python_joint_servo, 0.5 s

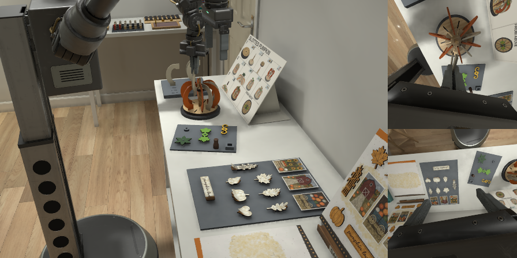R joints 150 40 -134 109 -78 40 146, 453 -359 442, 0 0 -100, 0 100 0, 110. L joints 107 10 -113 96 -68 14 45, 523 89 213, 0 0 -100, 77 -64 0, 4. Torso joints 790. Base. Camera 81 -1386 783, 25 84 -48, 96 -29 -2
right.servo_j([2.621, 0.702, -2.332, 1.911, -1.358, 0.701, 2.552])
right.gripper.move(0.110)
left.servo_j([1.862, 0.176, -1.975, 1.676, -1.193, 0.251, 0.794])
left.gripper.move(0.004)
torso.move(0.790)
base.move(0.000, 0.000, 0.000)

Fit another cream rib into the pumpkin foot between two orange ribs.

right.servo_j([2.621, 0.701, -2.331, 1.911, -1.357, 0.702, 2.554])
left.servo_j([1.741, 0.168, -2.019, 1.635, -1.138, 0.140, 0.765])
left.gripper.move(0.000)
